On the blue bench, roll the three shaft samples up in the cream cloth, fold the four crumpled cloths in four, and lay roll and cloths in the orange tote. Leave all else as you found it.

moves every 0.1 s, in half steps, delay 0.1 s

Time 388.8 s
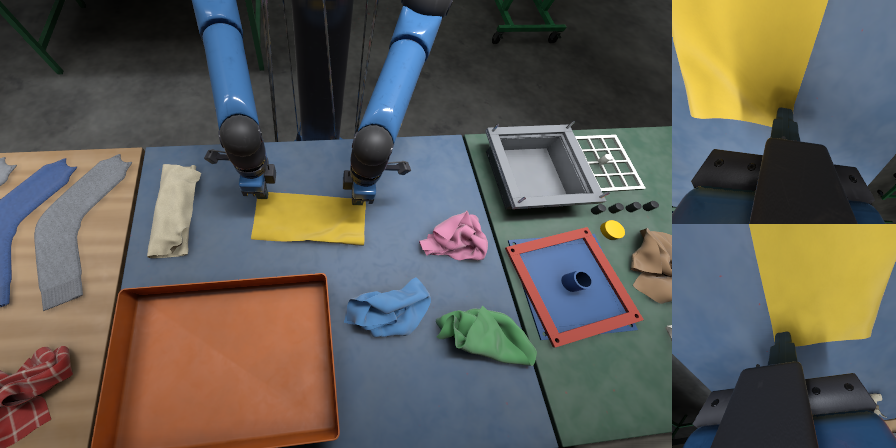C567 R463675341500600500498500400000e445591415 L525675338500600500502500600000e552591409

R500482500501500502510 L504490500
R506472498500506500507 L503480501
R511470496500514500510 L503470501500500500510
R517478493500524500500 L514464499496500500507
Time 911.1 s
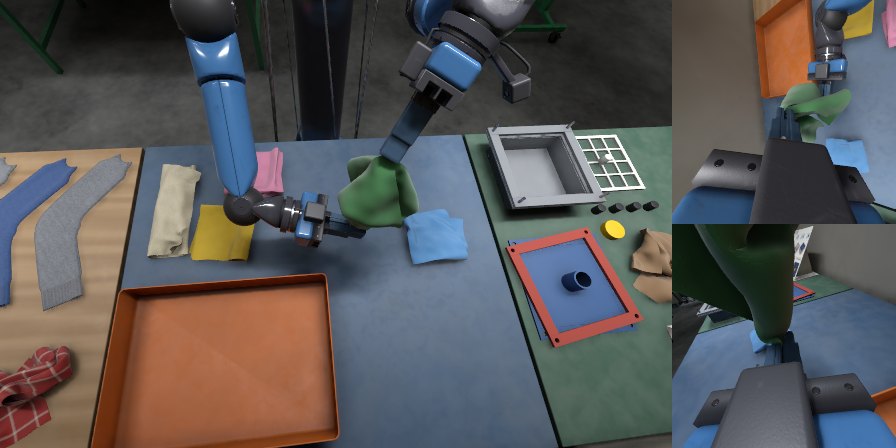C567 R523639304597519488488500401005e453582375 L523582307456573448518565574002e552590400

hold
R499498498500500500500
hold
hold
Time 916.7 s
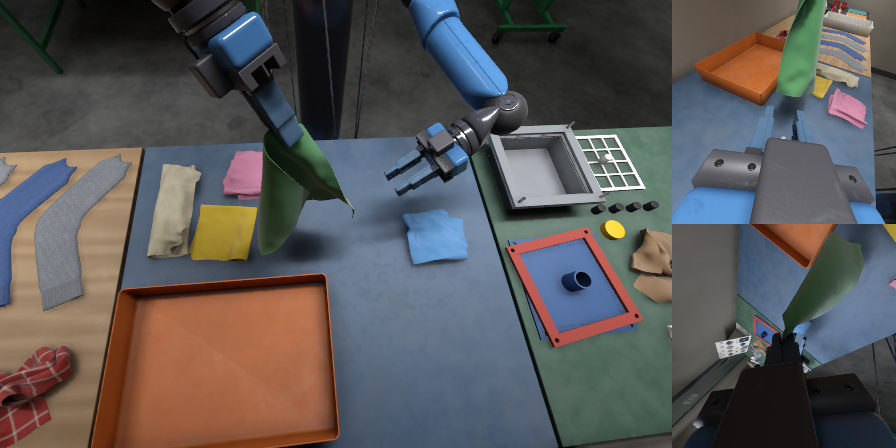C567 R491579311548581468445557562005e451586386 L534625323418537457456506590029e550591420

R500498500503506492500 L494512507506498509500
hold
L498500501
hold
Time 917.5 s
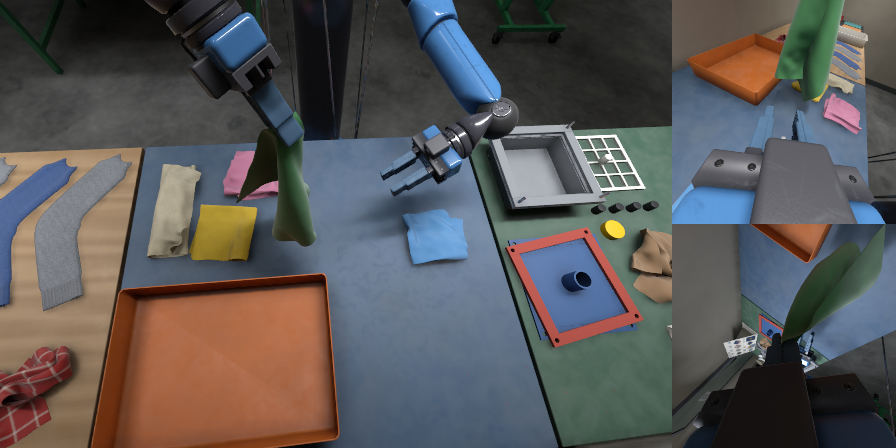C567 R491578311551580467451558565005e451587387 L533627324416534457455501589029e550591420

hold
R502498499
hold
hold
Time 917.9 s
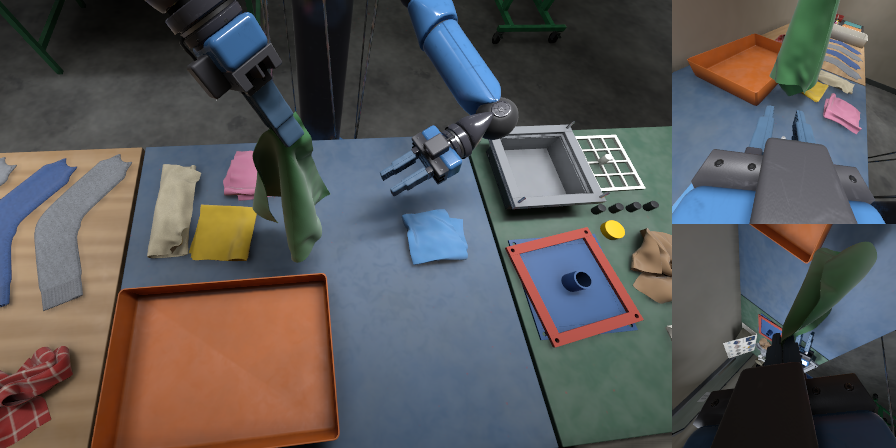C567 R492578311551580468450558565005e451586386 L533627324416534457455501589029e550591420

hold
hold
hold
hold
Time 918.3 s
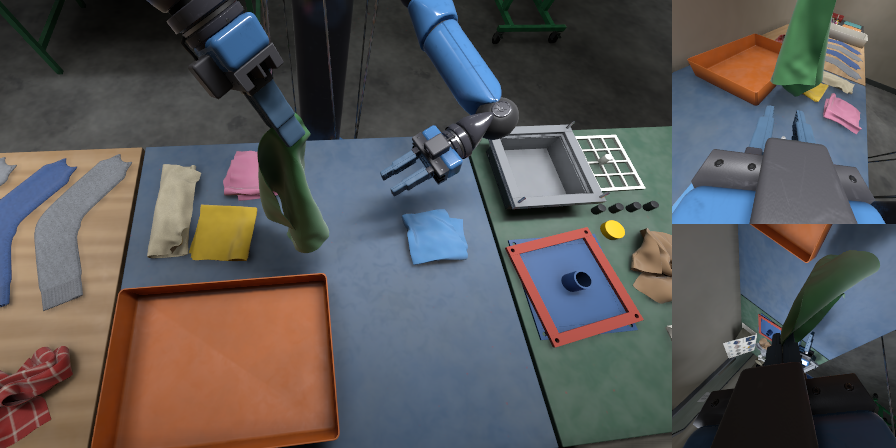C567 R492578311550580468450557565005e451586386 L533627324416534457455501589029e550591420

hold
hold
hold
hold
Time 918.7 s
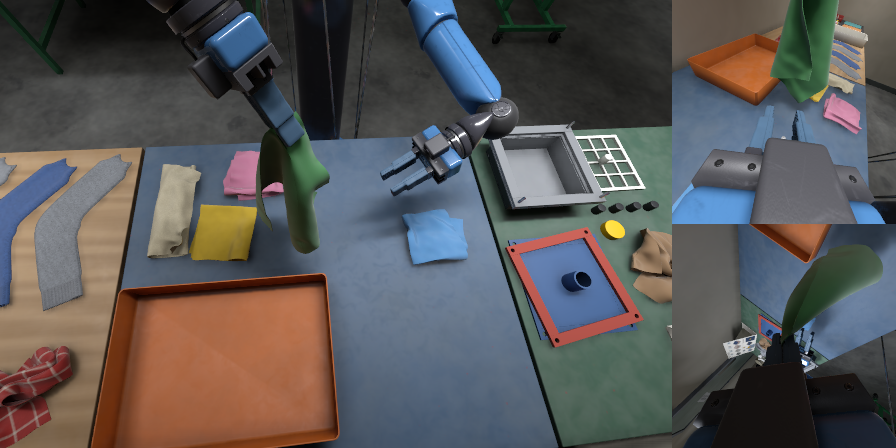C567 R492578311551580468450558565005e451586386 L533627324416534457455501589029e550591420

hold
hold
hold
hold
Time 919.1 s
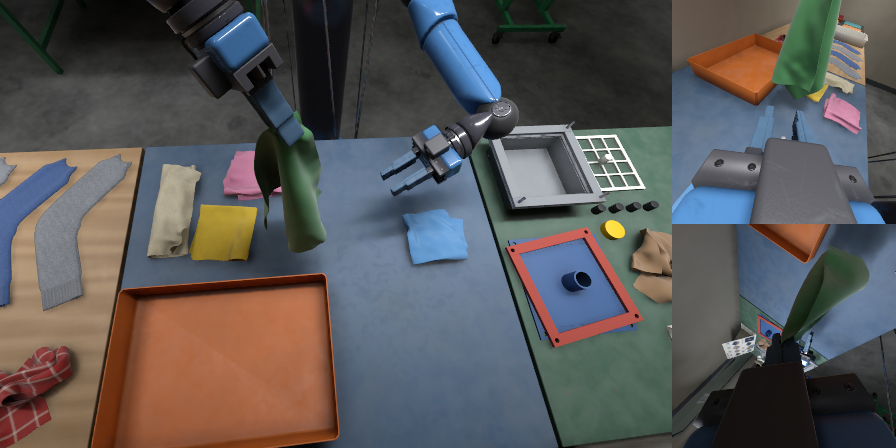C567 R492578311550581468450557565005e451586386 L533627324416534457455501589029e550591420

hold
hold
hold
hold
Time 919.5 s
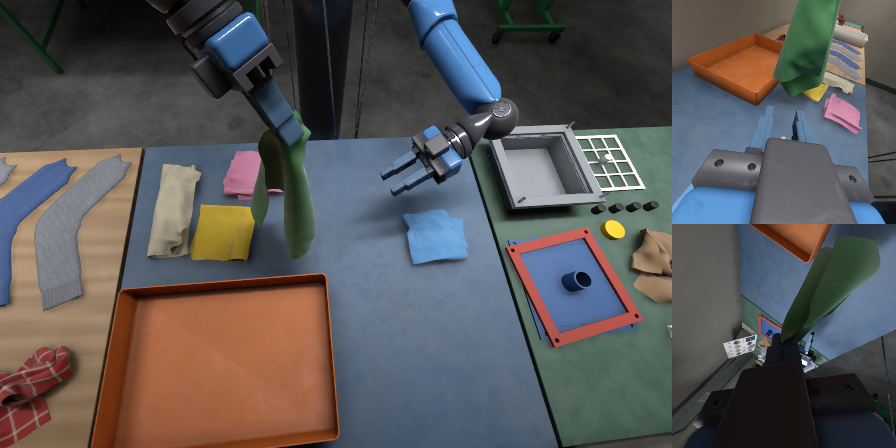C567 R492578311551580468450558565005e451586387 L533627324416534457455501589029e550591420

hold
hold
hold
hold
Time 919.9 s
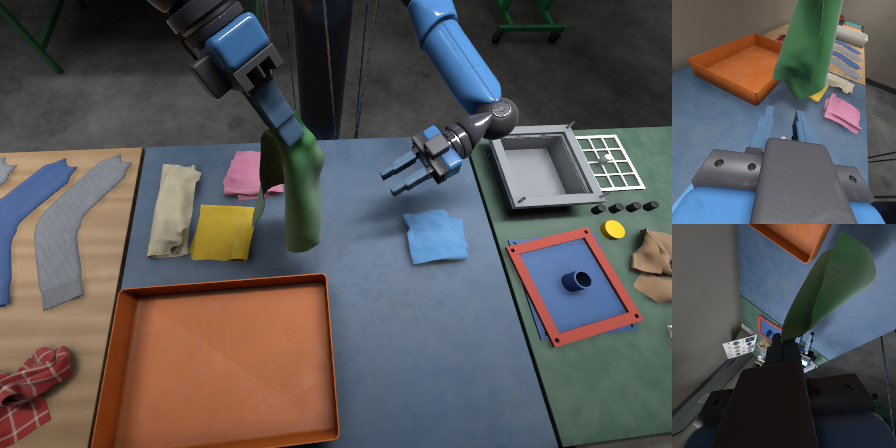C567 R492578311550580468450557565005e451586386 L533627324416534457455501589029e550591420

hold
hold
hold
hold
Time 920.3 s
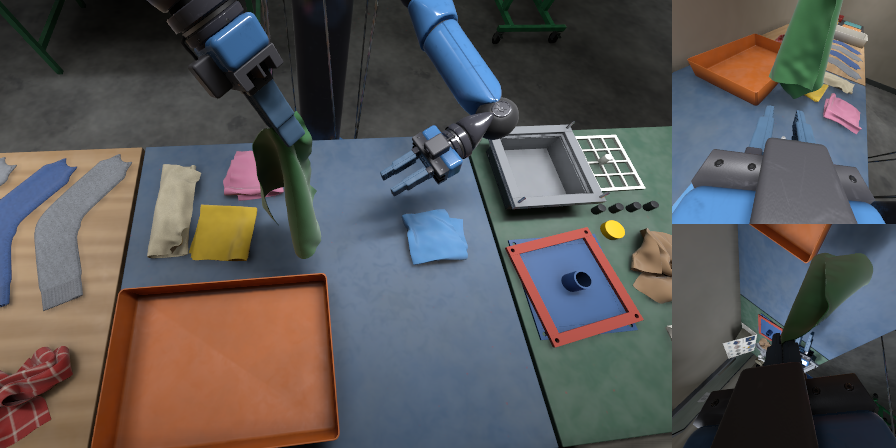C567 R492578311550580468450557565005e451586386 L533627324416534457455501589029e550591420

hold
hold
hold
hold
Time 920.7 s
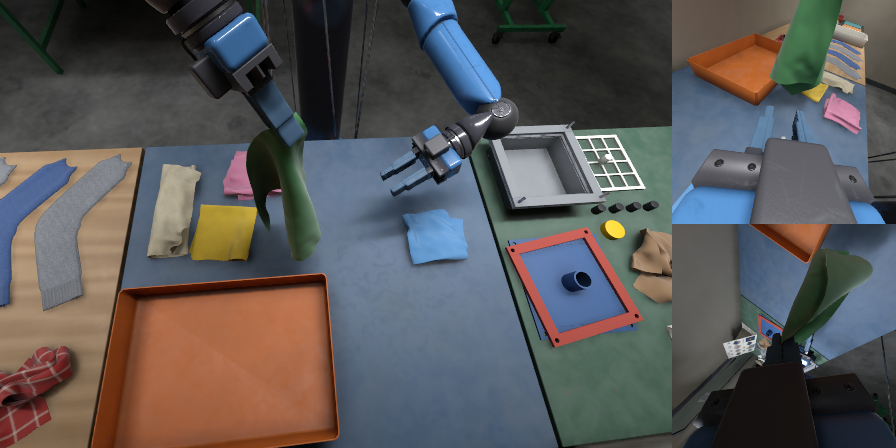C567 R492578311551580468450558565005e451586386 L533627324416534457455501589029e550591420

hold
hold
hold
hold
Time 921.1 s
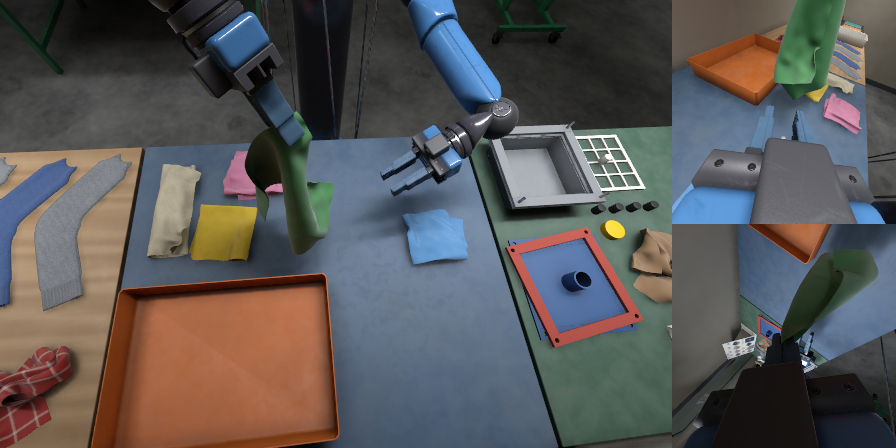C567 R492578311550580468450557565005e451586386 L533627324416534457455501589029e550591420

hold
hold
hold
hold
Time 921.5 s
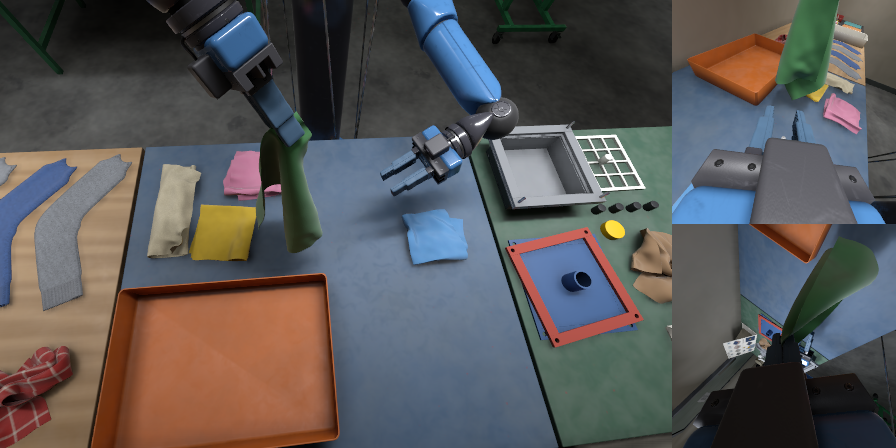C567 R492578311550580468450557565005e451586386 L533627324416534457455501589029e550591420

hold
hold
hold
hold
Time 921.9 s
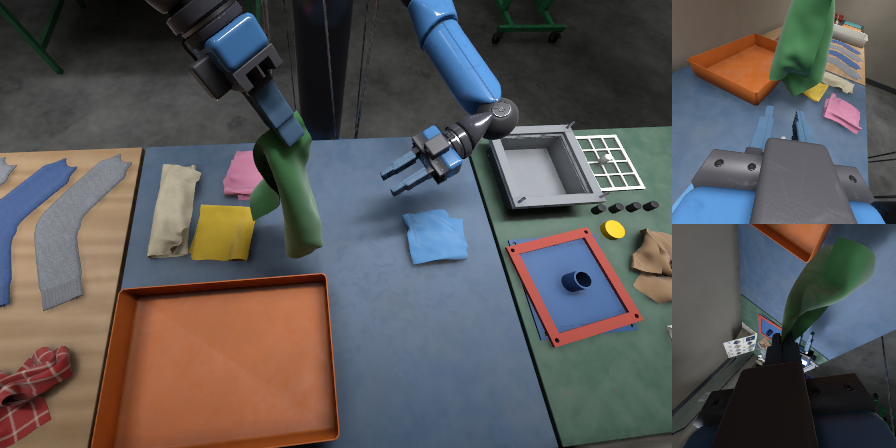C567 R492578311551580468450558565005e451587387 L533627324416534457455501589029e550591420

R500500500
hold
hold
hold
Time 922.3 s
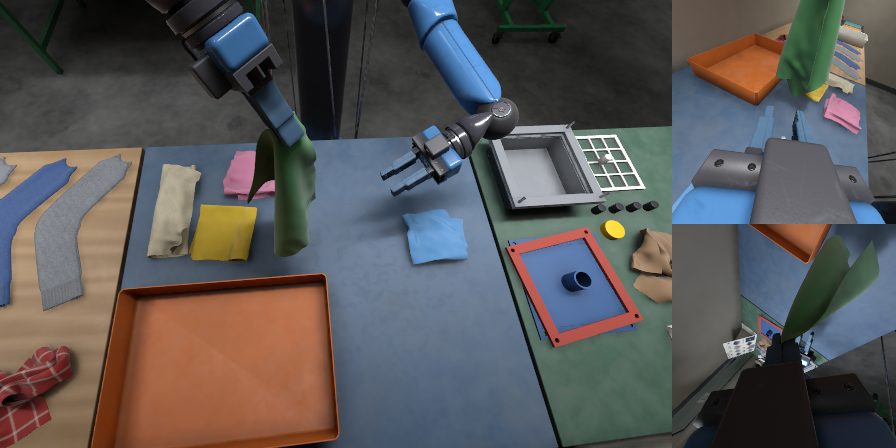C567 R492578311551580468450558565005e451586386 L533627324416534457455501589029e550591420

hold
hold
hold
hold
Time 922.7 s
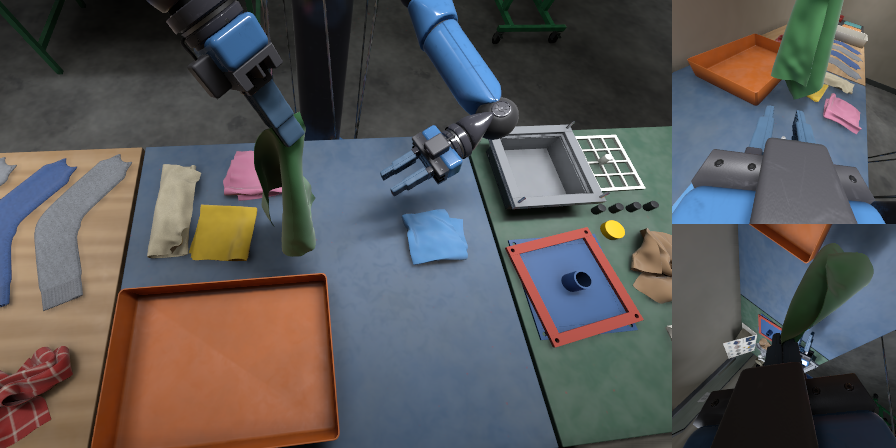C567 R492578311551580468450558565005e451586387 L533627324416534457455501589029e550591420

hold
hold
hold
hold
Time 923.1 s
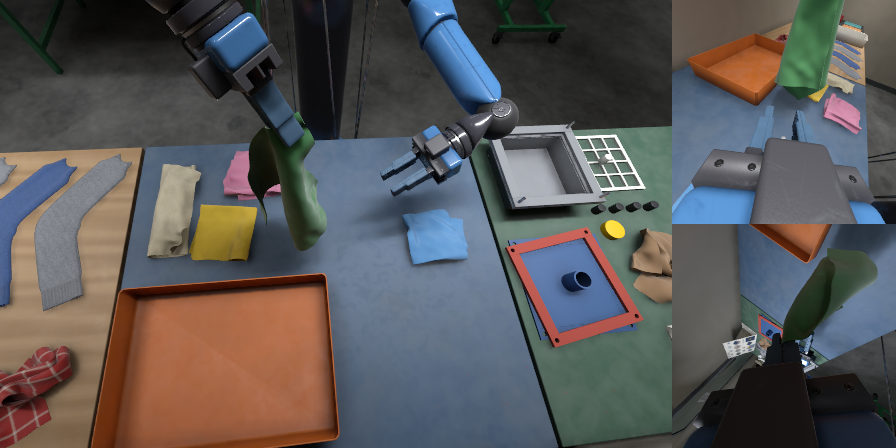C567 R492578311551580468450557565005e451586386 L533627324416534457455501589029e550591420

hold
hold
hold
hold
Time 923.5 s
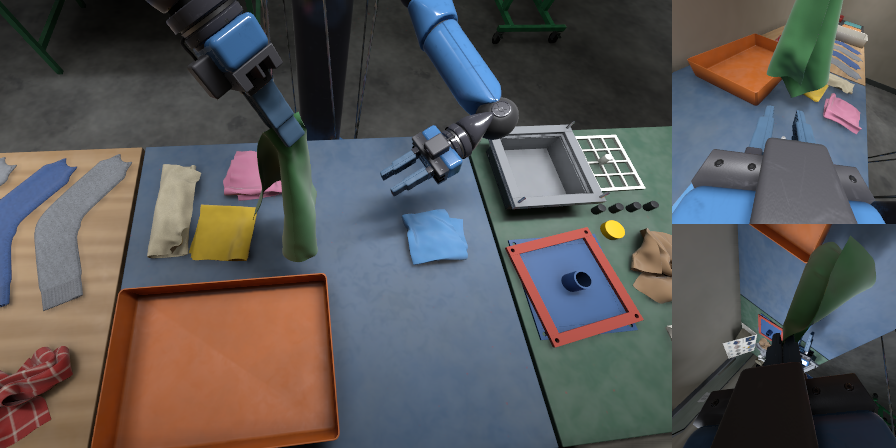C567 R492578311551580468450558565005e451586386 L533627324416534457455501589029e550591420

hold
hold
hold
hold
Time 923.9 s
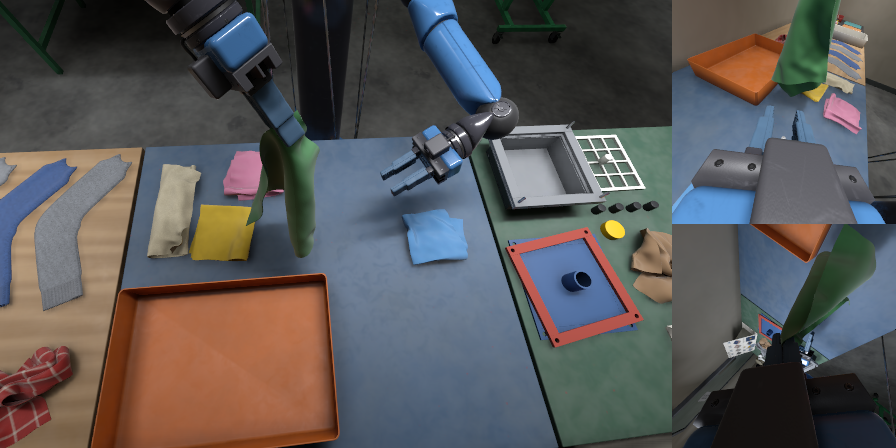C567 R492578311551580467451558565005e451587387 L533627324416534457455501589029e550591420

hold
hold
hold
hold
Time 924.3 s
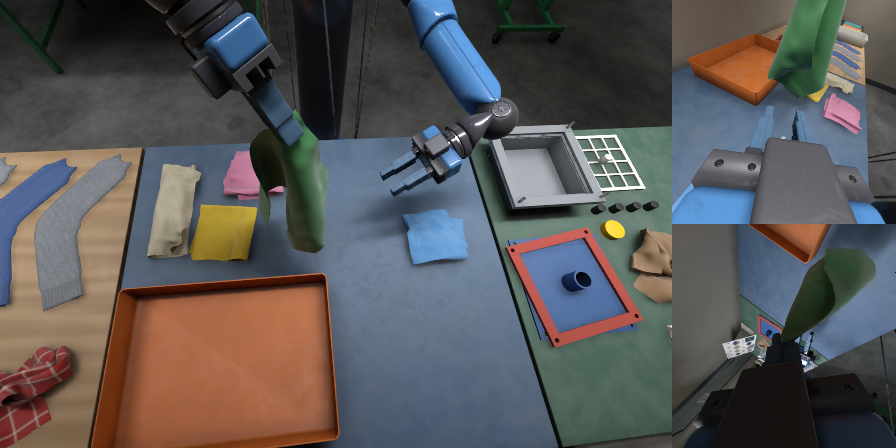C567 R492578311551580468450557565005e451586386 L533627324416534457455501589029e550591420

hold
hold
hold
hold
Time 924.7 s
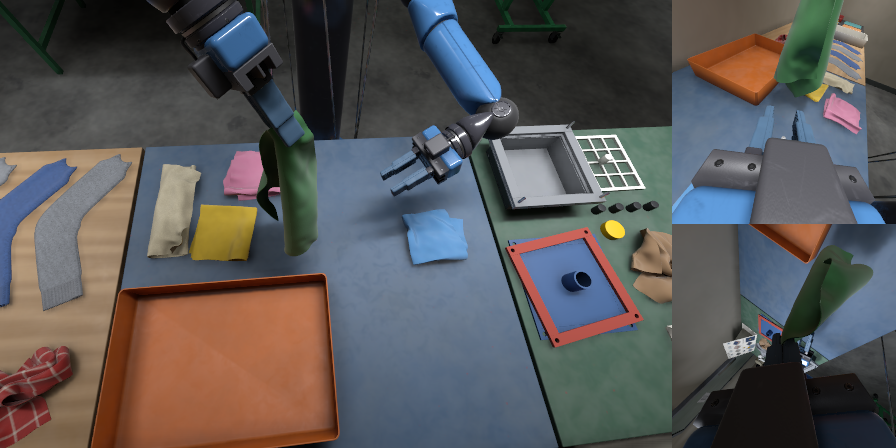C567 R492578311551580468450558565005e451586386 L533627324416534457455501589029e550591420

hold
hold
hold
hold
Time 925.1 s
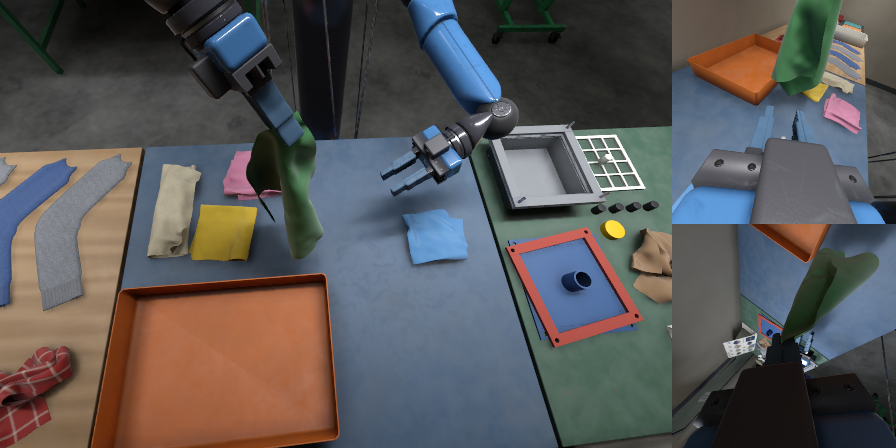C567 R491578311551580468450558565005e451587387 L533627324416534457455501589029e550591420

hold
hold
hold
hold
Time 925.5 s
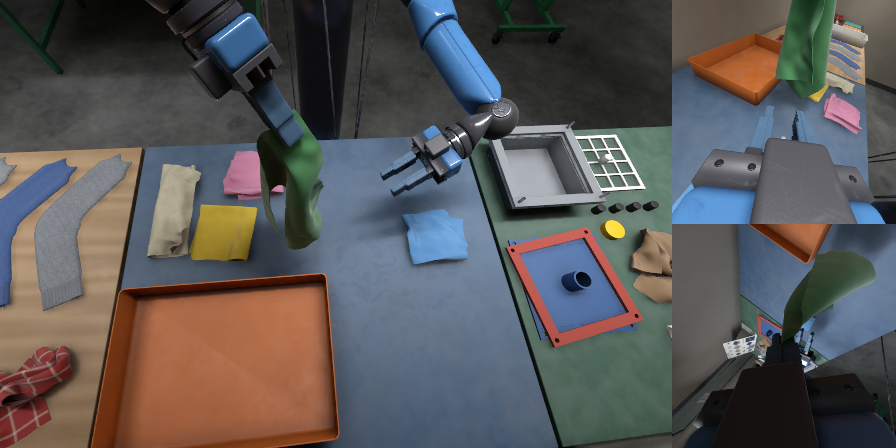C567 R492578311551580468450558565005e451586386 L533627324416534457455501589029e550591420

hold
hold
hold
hold
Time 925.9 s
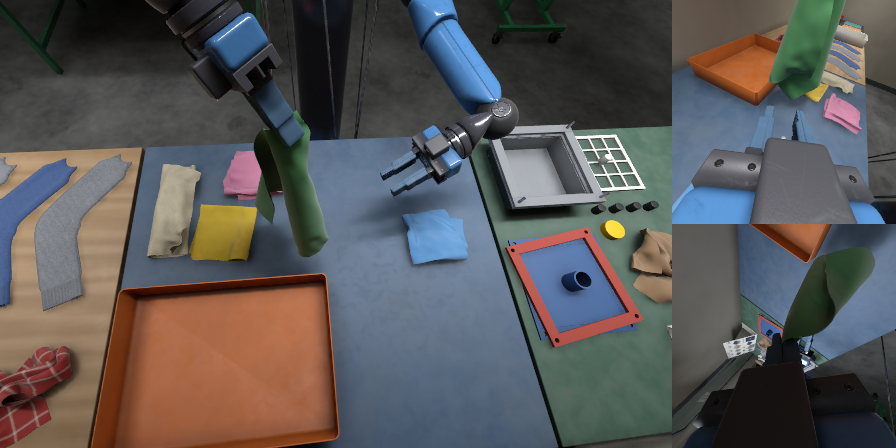C567 R492578311550580468450557565005e451586386 L533627324416534457455501589029e550591420

hold
hold
hold
hold
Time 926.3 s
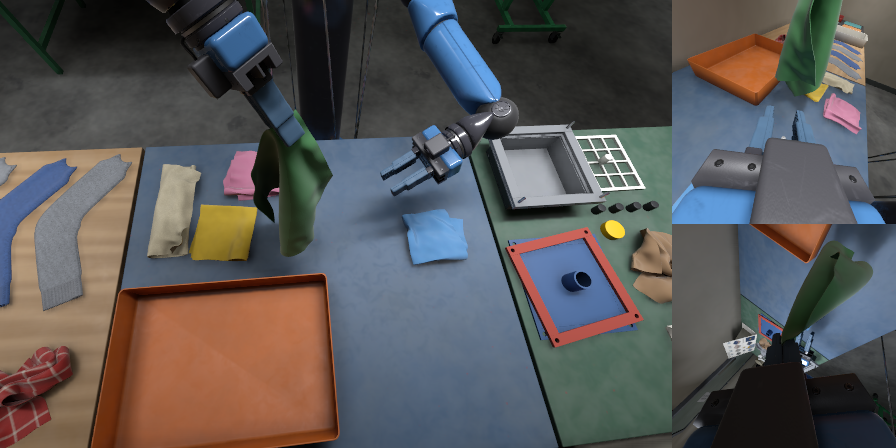C567 R492578311551580468450558565005e451586386 L533627324416534457455501589029e550591420

hold
hold
hold
hold
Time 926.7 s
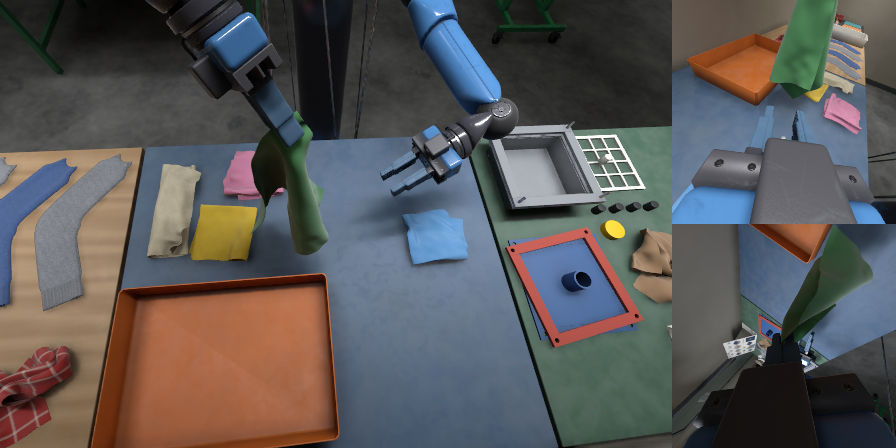C567 R492578311550580468450557565005e451586386 L533627324416534457455501589029e550591420

hold
hold
hold
hold
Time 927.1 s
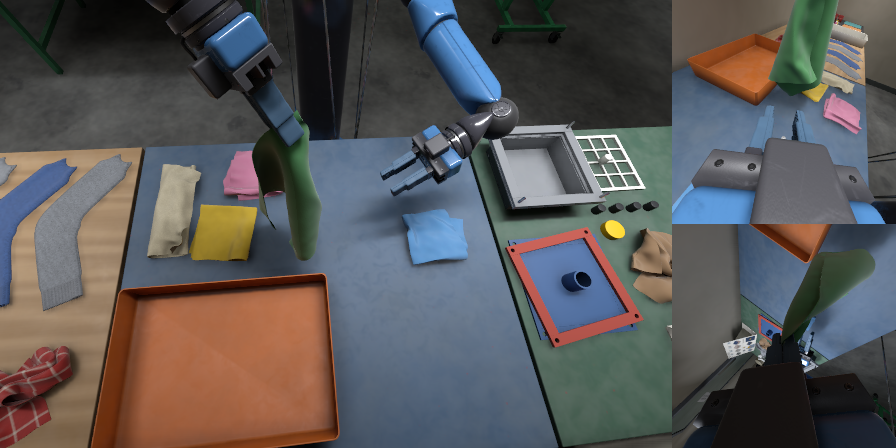C567 R492578311551580468450558565005e451586387 L533627324416534457455501589029e550591420

hold
hold
hold
hold
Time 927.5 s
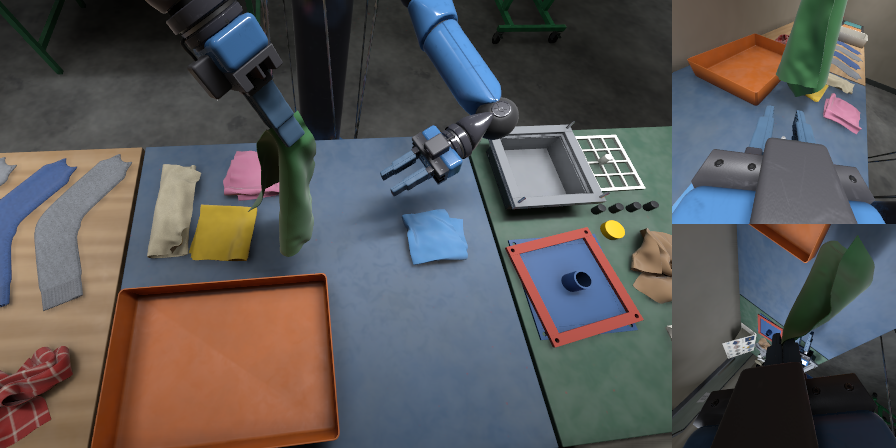C567 R492578311551580468450557565005e451586386 L533627324416534457455501589029e550591420

hold
hold
hold
hold
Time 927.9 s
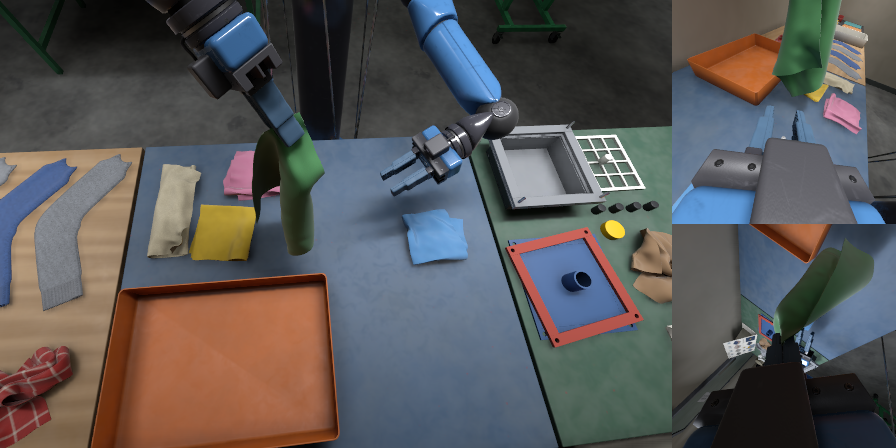C567 R492578311551580468450558565005e451587387 L533627324416534457455501589029e550591420

hold
hold
hold
hold
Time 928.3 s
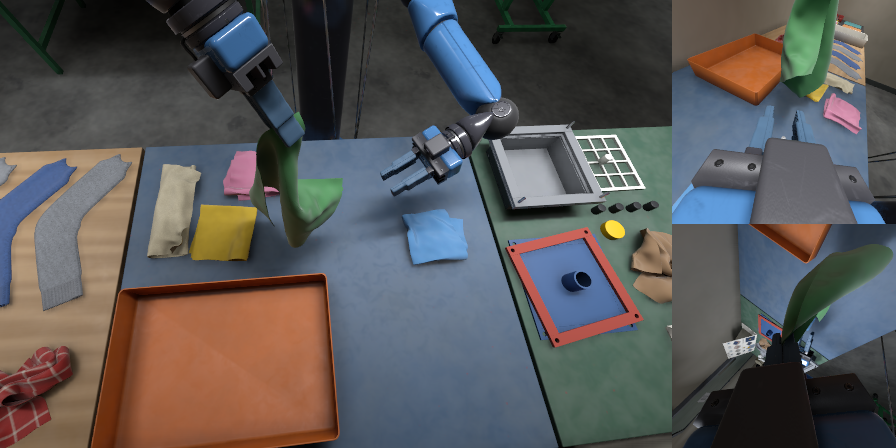C567 R492578311551580468450558565005e451586386 L533627324416534457455501589029e550591420

hold
hold
hold
hold
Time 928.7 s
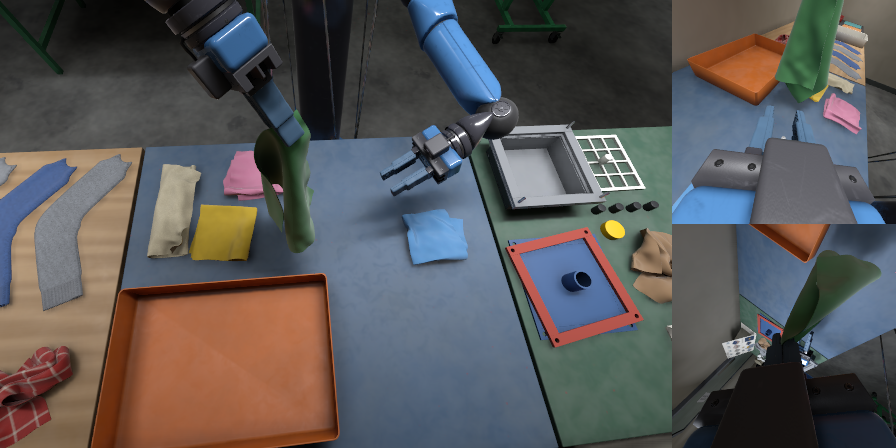C567 R492578311551580468450557565005e451586386 L533627324416534457455501589029e550591420

hold
hold
hold
hold
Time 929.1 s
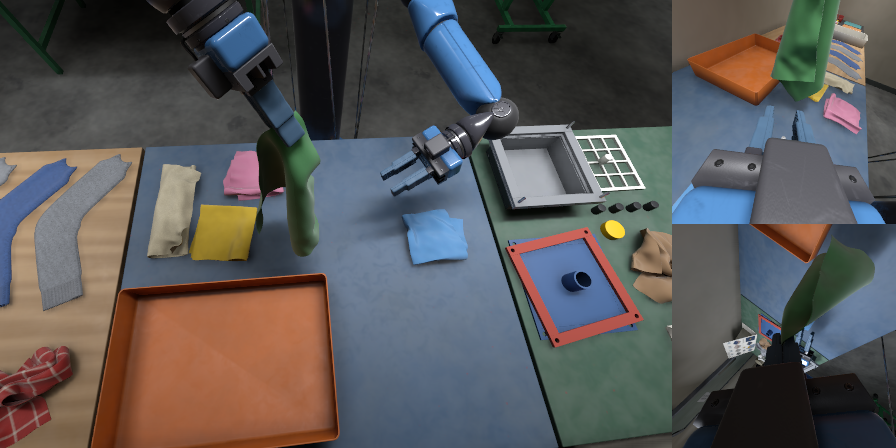C567 R492578311551580468450558565005e451587387 L533627324416534457455501589029e550591420

hold
hold
hold
hold
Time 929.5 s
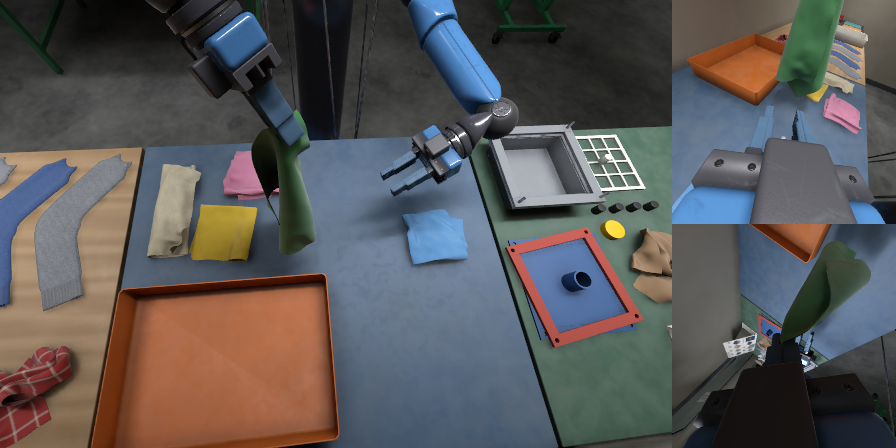C567 R492578311551580468450558565005e451586386 L533627324416534457455501589029e550591420

hold
hold
hold
hold
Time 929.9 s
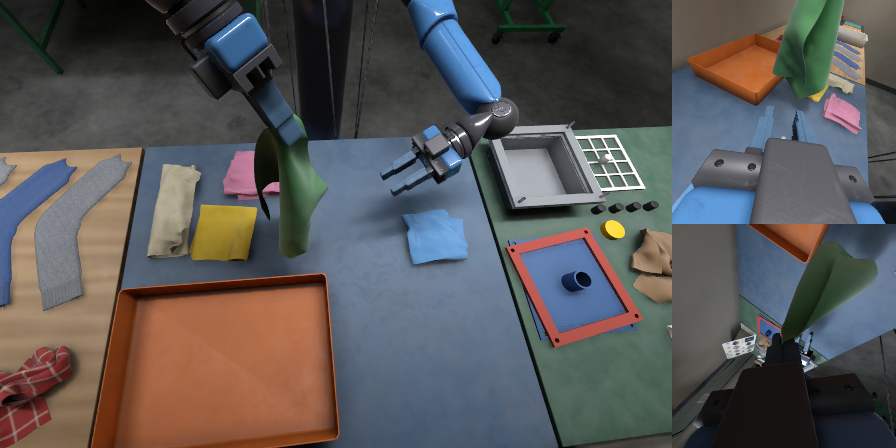C567 R492578311550580468450557565005e451586386 L533627324416534457455501589029e550591420

hold
hold
hold
hold
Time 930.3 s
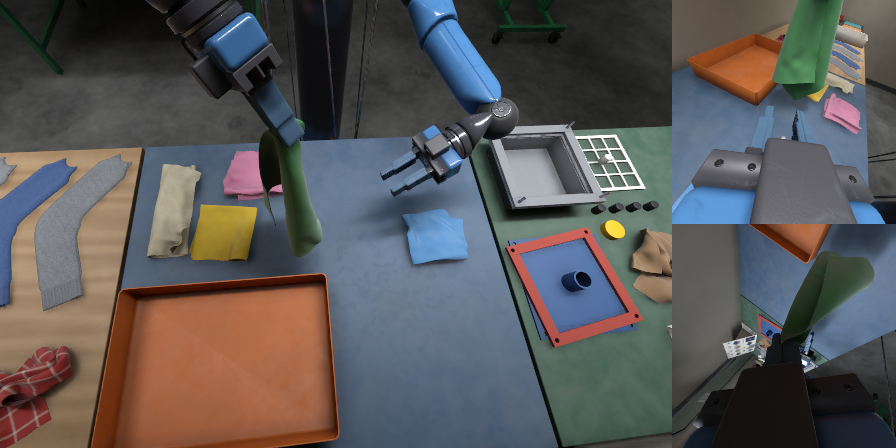C567 R491578311550580468450557565005e451586386 L533627324416534457455501589029e550591420

hold
hold
hold
hold
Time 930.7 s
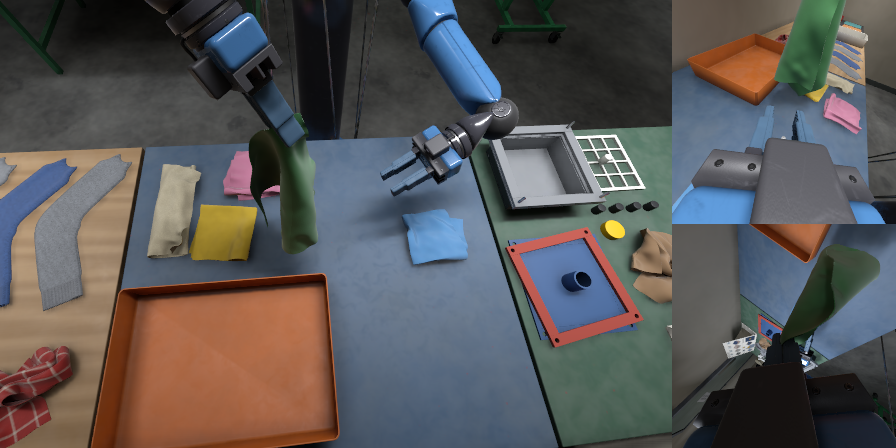C567 R492578311551580468450558565005e451586386 L533627324416534457455501589029e550591420

hold
hold
hold
hold
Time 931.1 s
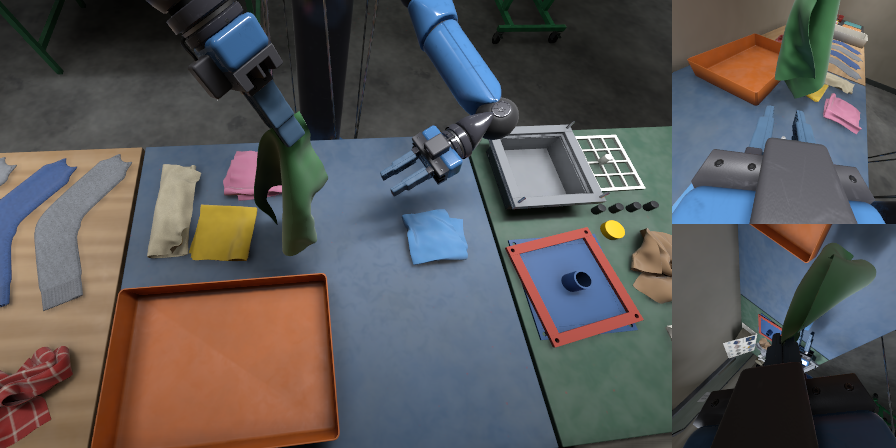C567 R492578311551580468450558565005e451587387 L533627324416534457455501589029e550591420

R500500500502502499500
R502500499504504499500
R500500500505506496500
R500500500506506493500
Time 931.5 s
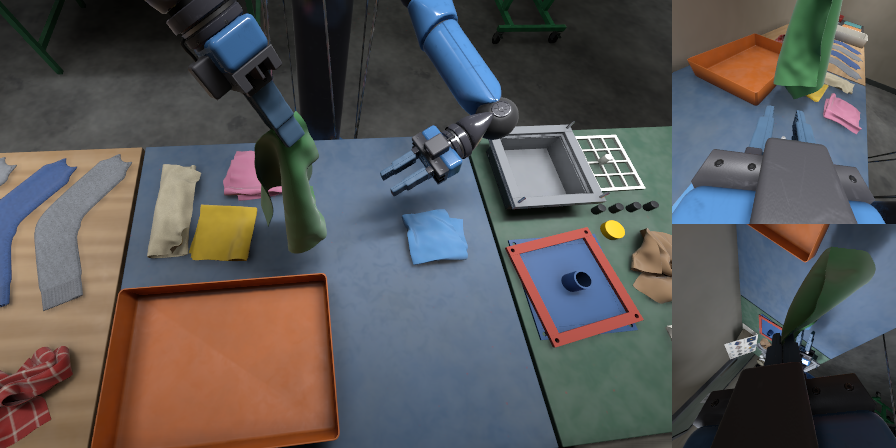C567 R492578311551580468452557567005e451586386 L533627324416534457455501589029e550591420

R501500502507508491500
R503500501509510490500
R503500501511514489500
R503500501512516487500
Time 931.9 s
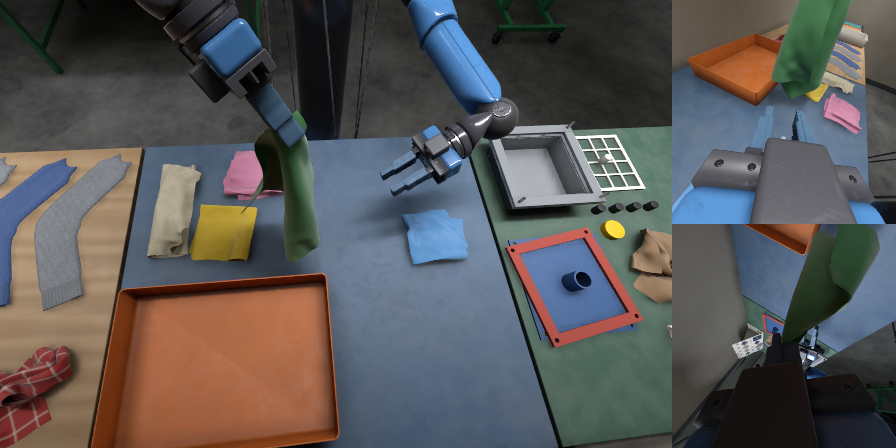C567 R492579311554578469461556574005e450587387 L533627324416534457455501589029e550591420

R503500501513516484500
R502500499513516484500
R503502501515516483500
R503500501515516483500
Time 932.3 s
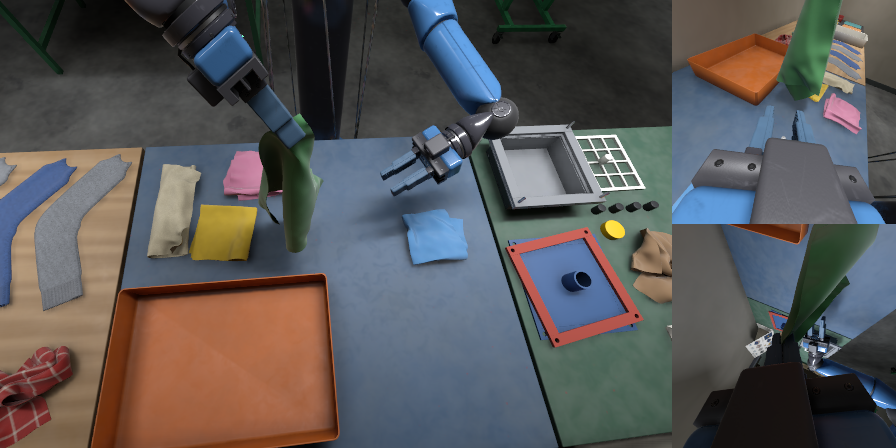C567 R493579311559575470477552583005e449587388 L533627324416534457455501589029e550591420

R501502502514516486500
R502500499511516485500
R502500499513514484500
R502500499513514484500
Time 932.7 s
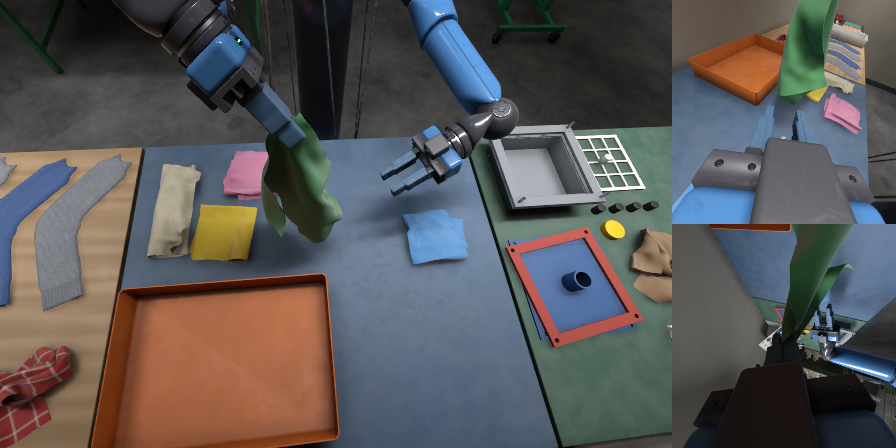C567 R493579311564570469494545589005e448588390 L533627324416534457455501589029e550591420

R503500501516514485500
R503500501516516485500
R500500500514516486500
R501502502514516486500
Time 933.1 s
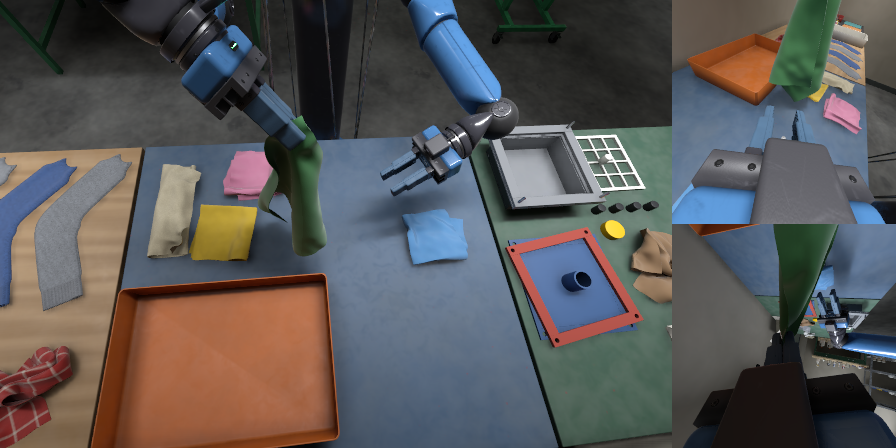C567 R493579311569566470511532594005e447588393 L533627324416534457455501589029e550591420

R503500501513516484500
R503500501514516486500
R503500501515512483500
R502500499514514486500
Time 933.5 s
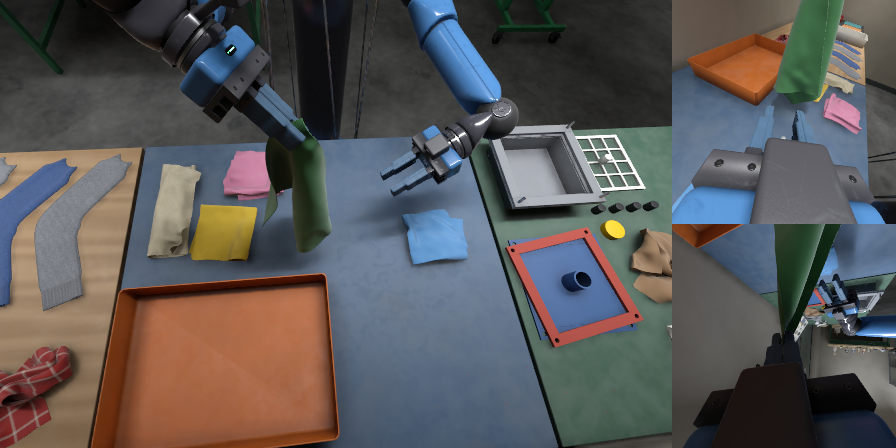C567 R494579311572561467524523594005e447589396 L533627324416534457455501589029e550591420

R502500499512514487500
R502500499510512487500
R500500500507510491500
R500498500506508493500
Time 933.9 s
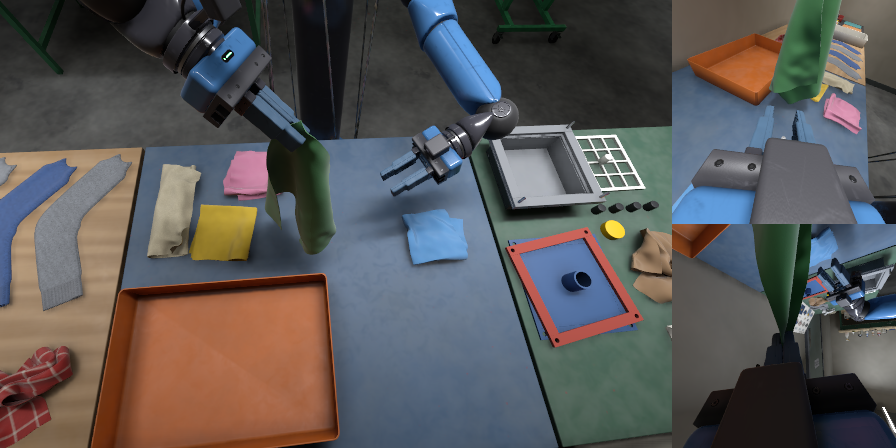C567 R494580311575557466534511593005e446589398 L533627324416534457455501589029e550591420

R501500502505506496500
R500500500503504497500
hold
hold
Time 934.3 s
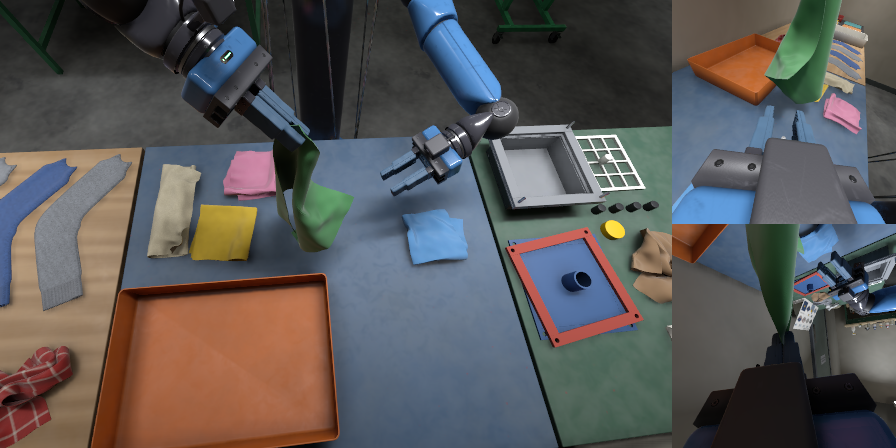C567 R494580311575556464539507592005e446590399 L533627324416534457455501589029e550591420

hold
hold
hold
hold
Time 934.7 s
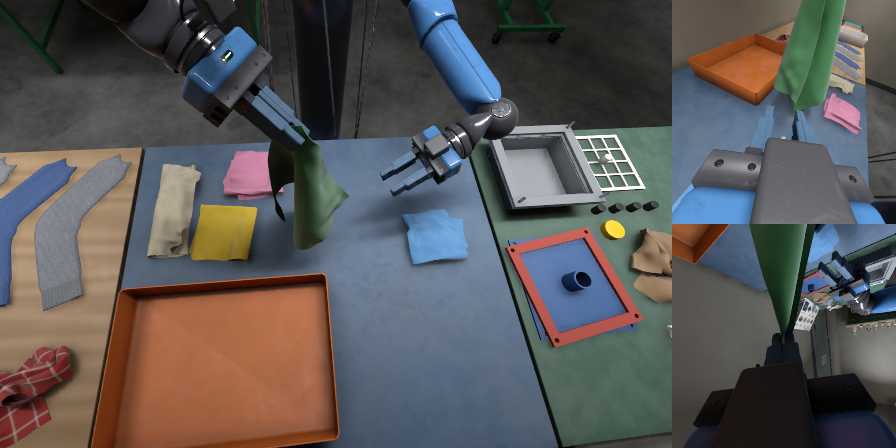C567 R494580311575556464539508592005e446590399 L533627324416534457455501589029e550591420

hold
hold
hold
hold
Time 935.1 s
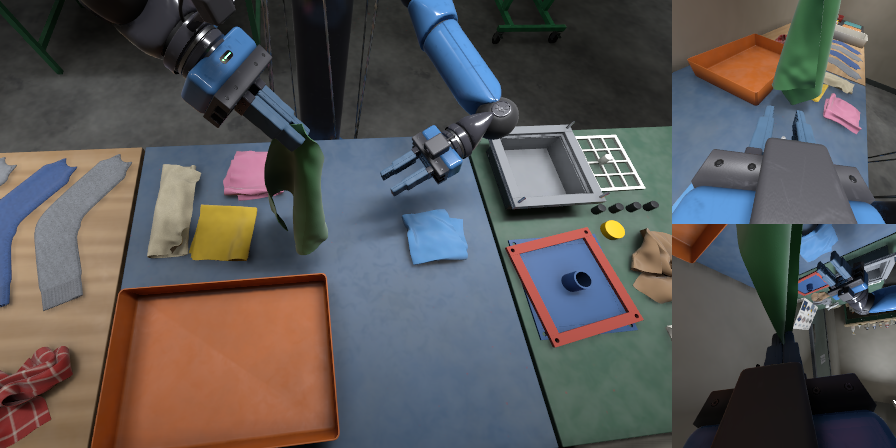C567 R494579311575555464539508592005e446590399 L533627324416534457455501589029e550591420

hold
hold
hold
hold
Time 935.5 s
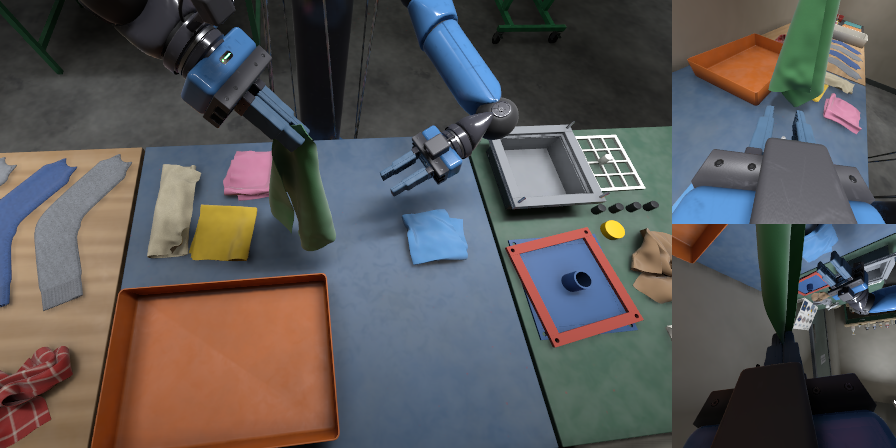C567 R494580311575556464538507592005e446590399 L533627324416534457455501589029e550591420

hold
hold
hold
hold
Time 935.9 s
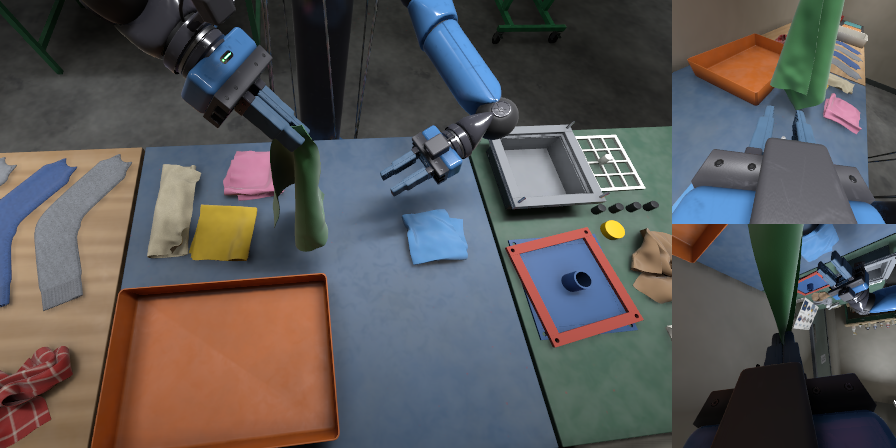C567 R494580311575556464539508592005e446590399 L533627324416534457455501589029e550591420

hold
hold
hold
hold
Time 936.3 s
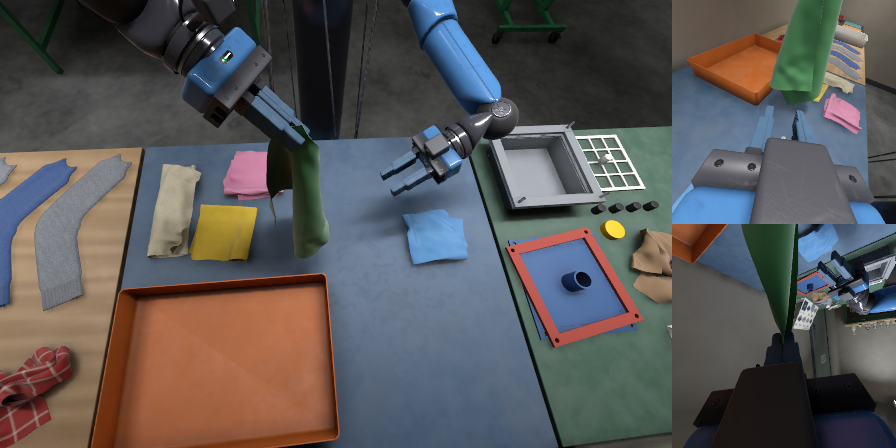C567 R494579311575555463539508592005e446590399 L533627324416534457455501589029e550591420

hold
hold
hold
hold
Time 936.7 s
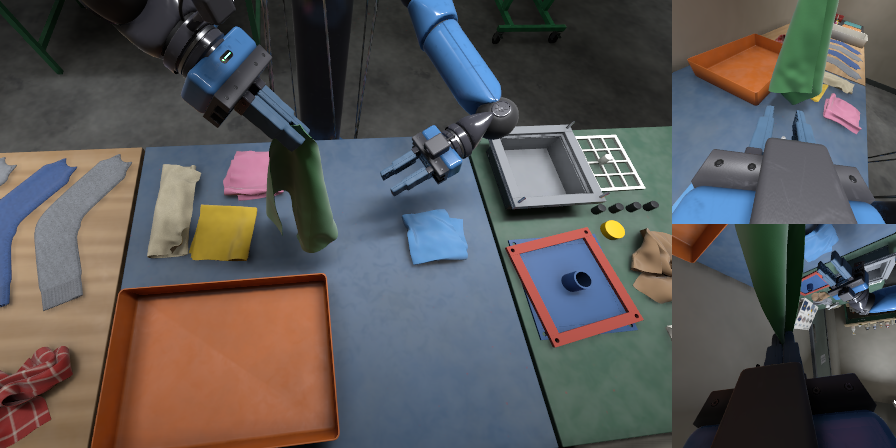C567 R494580311575556465538507592005e446590399 L533627324416534457455501589029e550591420

hold
hold
hold
hold
